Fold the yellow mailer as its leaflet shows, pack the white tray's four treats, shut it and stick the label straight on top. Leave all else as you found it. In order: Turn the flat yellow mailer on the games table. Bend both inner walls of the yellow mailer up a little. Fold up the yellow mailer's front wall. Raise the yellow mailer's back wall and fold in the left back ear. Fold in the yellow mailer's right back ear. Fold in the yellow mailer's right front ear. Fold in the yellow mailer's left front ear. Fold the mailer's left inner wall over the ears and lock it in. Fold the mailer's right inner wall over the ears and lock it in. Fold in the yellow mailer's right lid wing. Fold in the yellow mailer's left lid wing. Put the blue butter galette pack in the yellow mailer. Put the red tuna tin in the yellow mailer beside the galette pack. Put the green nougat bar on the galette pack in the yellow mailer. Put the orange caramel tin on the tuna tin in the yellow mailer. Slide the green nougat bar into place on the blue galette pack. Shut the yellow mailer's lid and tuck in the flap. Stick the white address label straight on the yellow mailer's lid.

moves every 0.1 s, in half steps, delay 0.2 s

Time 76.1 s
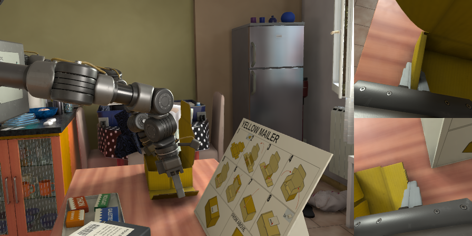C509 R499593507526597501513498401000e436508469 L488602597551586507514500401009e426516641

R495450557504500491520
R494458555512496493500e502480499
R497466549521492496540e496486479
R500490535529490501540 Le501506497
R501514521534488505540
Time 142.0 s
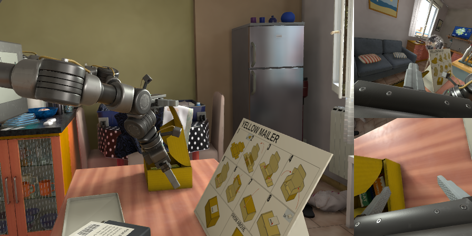C509 R493590526540587528521521404110e433509459 L497538559583498444444500417000e421520656

L499548510492498491500
L502550511497498495500e489540486
L506548506e493526488
L505544501502500503500e496514493
L495536496509500515500
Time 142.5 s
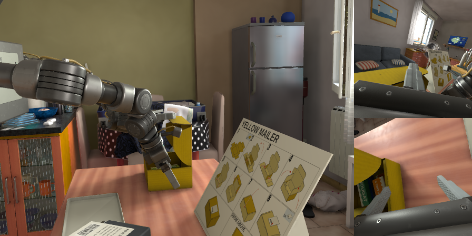C509 R493590526539587528521521405110e432509458 L496548561583489445445500417000e418532653

L487528494516500526500
L488518496512500521500
L499512498
hold
hold
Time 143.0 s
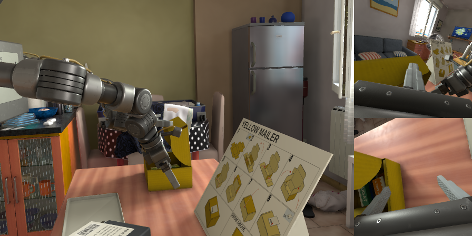C509 R493590526539587528521521405110e432509458 L492553560584503445445500416000e418528656

hold
L510506501516506495512
L514502501529510490534
L519500507537510487500e514448508
L524502516538506489540
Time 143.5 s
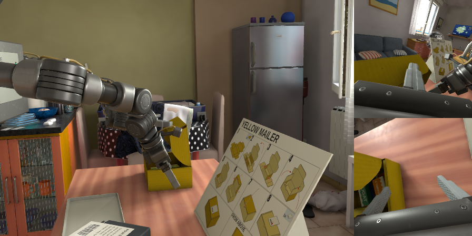C509 R493590526539587528521521405110e432509458 L493552560582504443443507418002e419525656

L526500519537504496531
L528500518536502506537
L528498516532500518500
L527498514527500528500
L524500513519500535500e512424488
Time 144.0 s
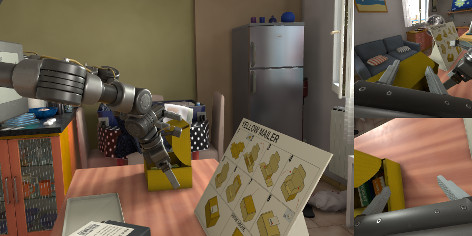C509 R493590526539588528521521405110e432509458 L498551564579523443439533428076e422510659

L521506511512500539500e512430481
Re509502523 L516514507509500541500e511446475
L511518503507500542500
L506518499504500542500
L501522497504500542500
